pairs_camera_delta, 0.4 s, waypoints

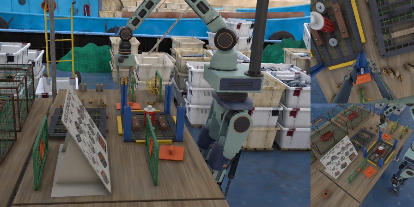R -160 -76 1988, -5 95 31, -99 -1 -13, 29. Base. Camera 681, 4 -95 -31

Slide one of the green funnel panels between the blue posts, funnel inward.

position x=+0 y=-2 z=-1 grip=+14 | base forward=+0 left=+0 turn_left=+0.0
